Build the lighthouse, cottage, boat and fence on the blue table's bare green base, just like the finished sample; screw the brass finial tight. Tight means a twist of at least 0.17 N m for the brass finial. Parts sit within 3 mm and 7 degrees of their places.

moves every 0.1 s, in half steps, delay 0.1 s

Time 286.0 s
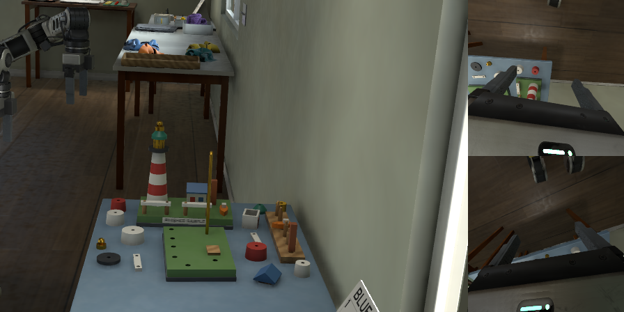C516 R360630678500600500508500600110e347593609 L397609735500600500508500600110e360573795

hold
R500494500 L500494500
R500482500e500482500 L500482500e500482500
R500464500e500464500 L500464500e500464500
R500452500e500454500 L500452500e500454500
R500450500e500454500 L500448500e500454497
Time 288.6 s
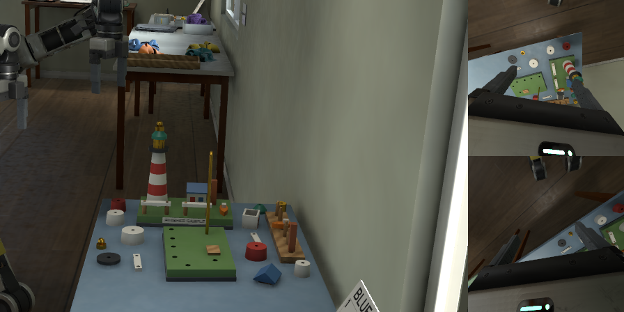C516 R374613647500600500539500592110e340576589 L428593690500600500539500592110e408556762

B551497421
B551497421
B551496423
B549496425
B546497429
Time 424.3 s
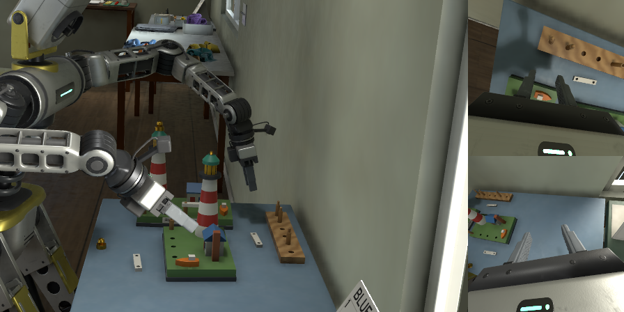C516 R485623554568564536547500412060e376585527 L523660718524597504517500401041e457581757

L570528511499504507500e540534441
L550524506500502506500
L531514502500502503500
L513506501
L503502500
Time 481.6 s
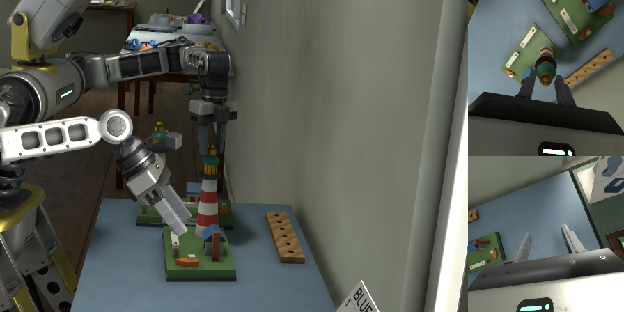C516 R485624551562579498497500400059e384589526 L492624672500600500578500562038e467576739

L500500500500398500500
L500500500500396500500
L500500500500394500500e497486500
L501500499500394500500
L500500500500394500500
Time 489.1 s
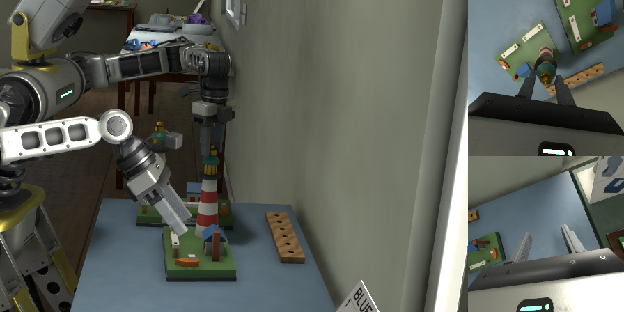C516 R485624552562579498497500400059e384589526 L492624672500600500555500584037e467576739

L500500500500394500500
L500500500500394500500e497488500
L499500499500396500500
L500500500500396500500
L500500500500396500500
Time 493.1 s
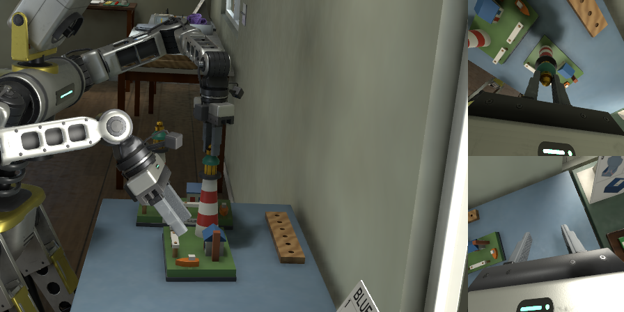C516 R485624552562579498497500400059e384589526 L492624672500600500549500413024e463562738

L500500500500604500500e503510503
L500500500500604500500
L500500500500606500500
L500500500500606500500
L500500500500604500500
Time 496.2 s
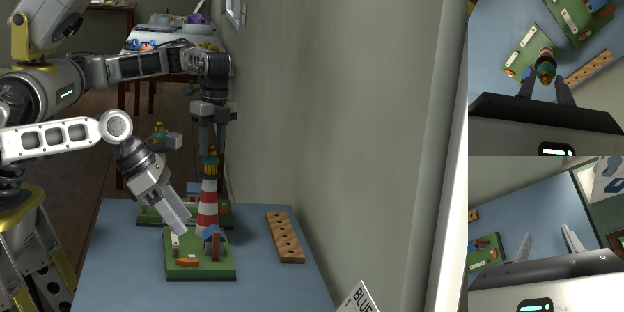C516 R485624551562579498497500400059e384589526 L492624672500600500579500562038e467577739

L500500500500406500500e497486500
L500500500500398500500
L500500500500396500500
L500500500500396500500
L500500500500396500500
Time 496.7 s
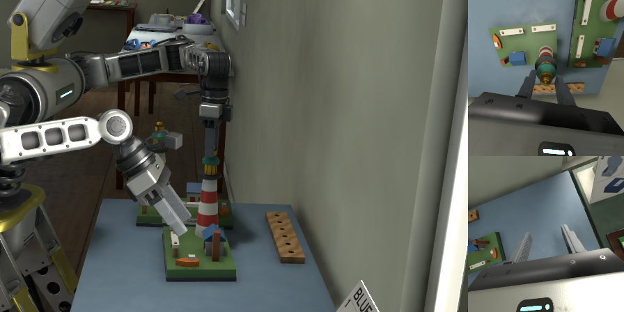C516 R485624551562579498497500400059e384589526 L492624672500600500509500600038e467575739

L500500500500396500500
L500500500500398500500e496486502
L500500500499398499500
L500500500499396499500
L500500500500396500500
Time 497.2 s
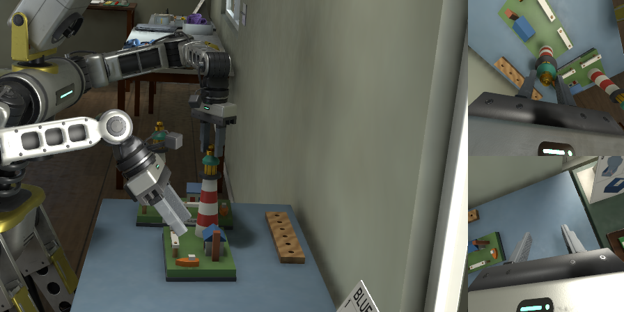C516 R485624551562579498497500400059e384589526 L492624672500600500422500563038e466572739

L500500500500396500500
L500500500500396500500e497484497
L500500500499396501500
L500500500499398501500
L500500500500398500500
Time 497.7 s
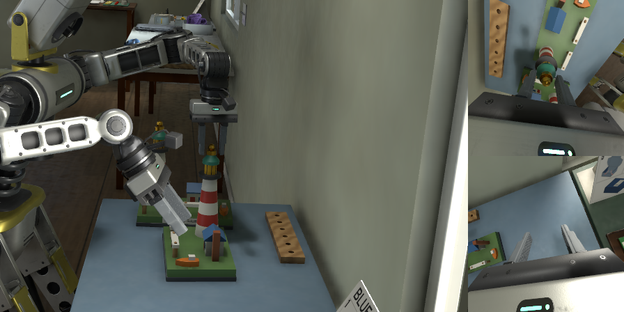C516 R485624552562579498497500400059e384589526 L492625672500600500402500479038e465569739

L500500500500396500500
L500500500500396500500e496482496
L500500500500396500500
L500500500500396500500
L500500500500398500500
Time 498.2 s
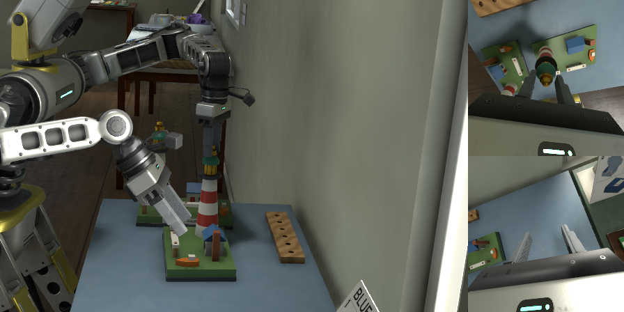C516 R485624551562579498497500400059e384589526 L492625672500600499473500404038e464565739

L500500500501398501500
L499500499500396500500e494480494
L500500500500420500500
L500498500500462500500
L500500500500490500500
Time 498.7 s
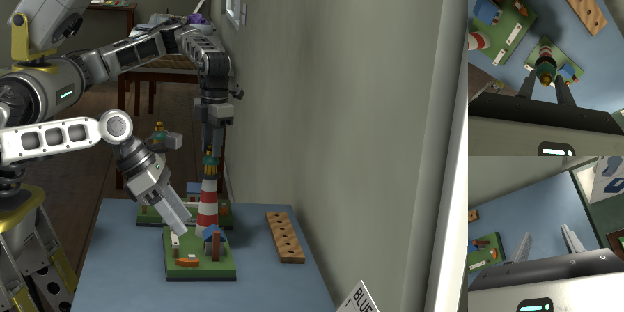C516 R485624551562579498497500400059e384589526 L492625672501600500555500417038e463562738

hold
hold
L500500500500500500462
hold
hold
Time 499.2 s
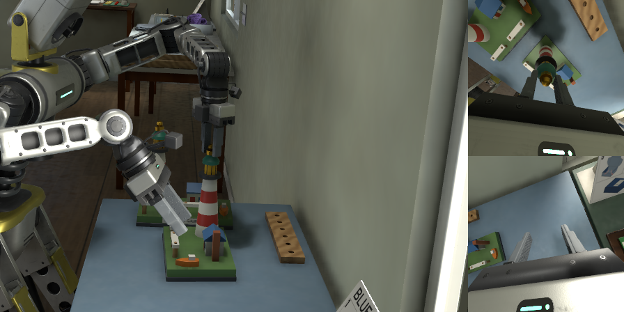C516 R485624551562579498497500400059e384589526 L492625672500600500563500422024e463561738

hold
L500500500500524500500
L500500500500564500500
L500500500500590500500
L500500500500596500500
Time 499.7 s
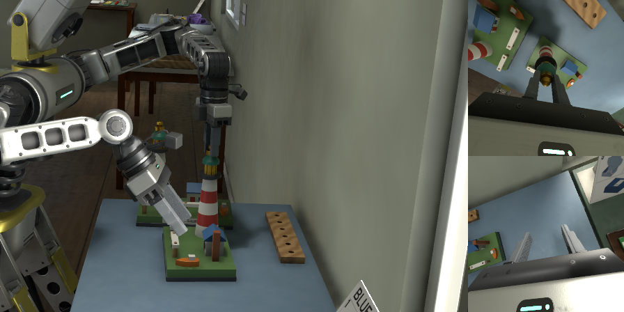C516 R485624552562579498497500400059e384589526 L492625672500600500536500407024e463563738

L500500500500598500500
L500500500500600500500e503508503
L500500500500600500500
L500500500500598500500
L500500500500598500500
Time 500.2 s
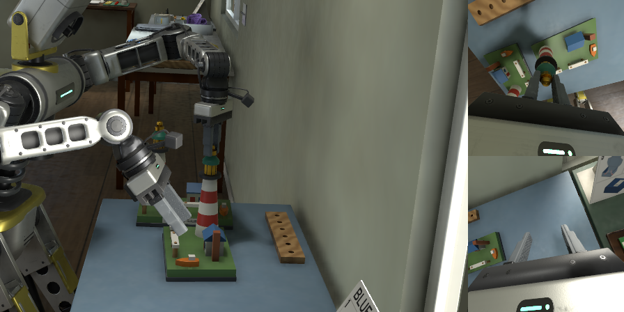C516 R485624552562579498497500400059e384589526 L492625672500600500446500416024e465566739

L500500500500598500500
L500500500500598500500
L500500500500600500500e500506503
L500500500500600500500
L500500500500598500500
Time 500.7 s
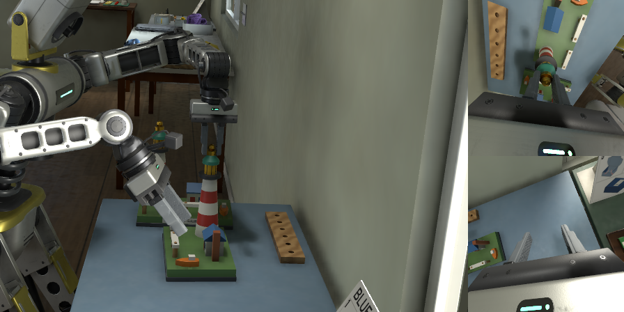C516 R485624551562579498497500400059e384589526 L492625672500600500400500494024e465570739

L500500500500598500500
L500500500500600500500
L500500500500600500500
L500500500500598500500e501504499
L500500500500600500500
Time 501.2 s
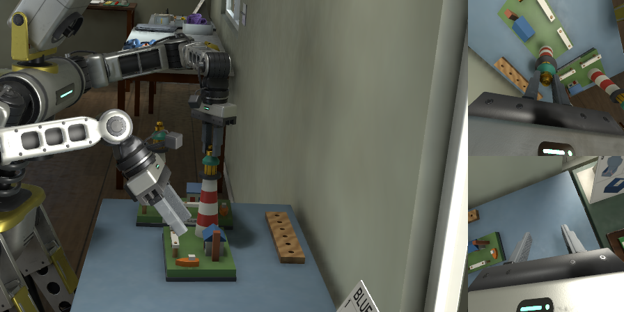C516 R485624551562579498497500400059e384589526 L492625672500600500436500576024e466573739

L500500500500600500500
L500500500500578500500
L500500500500538500500
hold
hold
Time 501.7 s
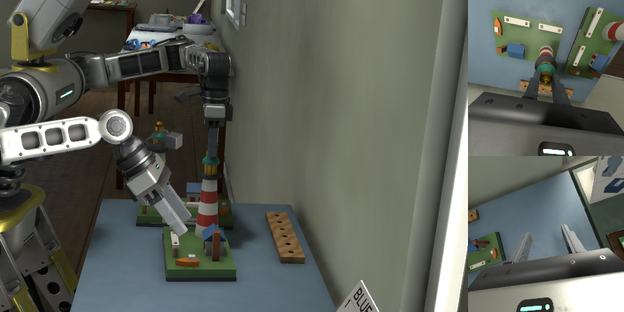C516 R485624551562579498497500400059e384589526 L492625672500600500493500600024e467575739

L500500500500502500536
hold
hold
hold
L500496500
L500480500
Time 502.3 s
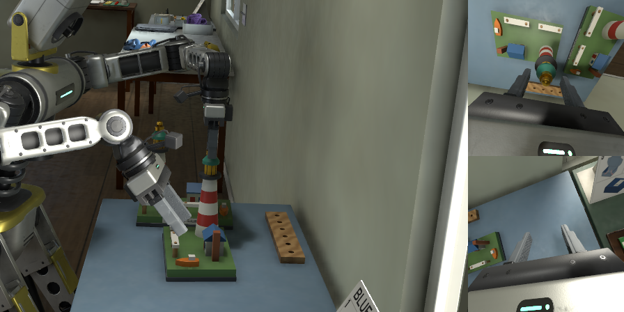C516 R485624552562579498497500400059e384589526 L492625672500600500493500600060e467575739

L499460501
L502444513500492500500
L506440528500482500500
L511458561500474500500e475480540
L516482590500468500500e465494563
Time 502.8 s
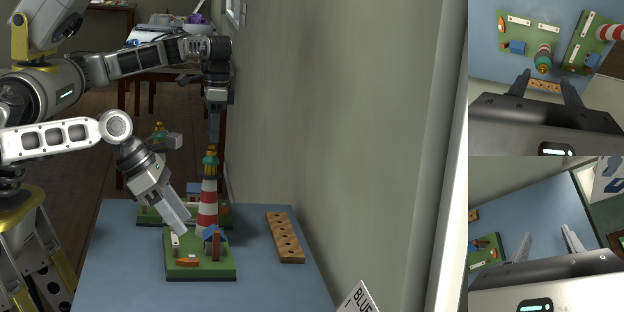C516 R485624551562579498497500400059e384589526 L493615674500600500489500599060e465570741

L518504603500464500500e461512570
L516522604500466500500e459520566
L516530601500466500500
L515532600500466500500
L515534603501466501500
